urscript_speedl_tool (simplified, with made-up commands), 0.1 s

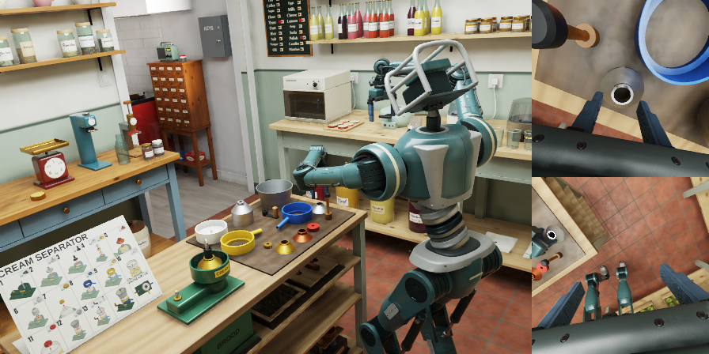R 454 472 1895, 0 100 0, 87 0 49, 110. L 163 797 1837, 1 100 1, -88 0 48, 50. Base. Camera 870, -3 35 94, 100 10 0

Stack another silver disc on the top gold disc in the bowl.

right: speedl(in_tool([0.000, 0.000, 0.000, 0.00, 0.00, 0.00]), a=5)
right: rq_move(0)
left: speedl(in_tool([0.005, 0.009, 0.049, 0.05, 0.08, 0.00]), a=5)
left: rq_move(138)
set_base([0.000, 0.000, 0.00])
